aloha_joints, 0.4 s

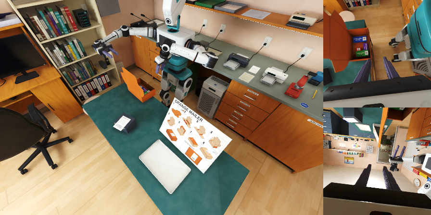R joints 99 42 -112 49 16 86 85, 586 -172 361, -2 100 0, -100 -2 4, 44. L joints 110 55 -86 114 -60 85 -26, 377 144 264, -3 -36 -93, -100 -1 4, 45. Torso joints 400. Base. Camera 1013 851 920, -43 -47 -77, -72 69 -2
[1.914, 0.960, -1.505, 1.998, -1.043, 1.489, -0.457, 0.35, 1.731, 0.732, -1.960, 0.854, 0.285, 1.508, 1.478, 0.34, 0.400, 0.000, 0.000, 0.000]

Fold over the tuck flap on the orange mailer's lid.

[1.921, 0.958, -1.501, 1.994, -1.036, 1.496, -0.454, 0.35, 1.740, 0.735, -1.966, 0.860, 0.288, 1.506, 1.482, 0.35, 0.367, 0.000, 0.000, 0.000]
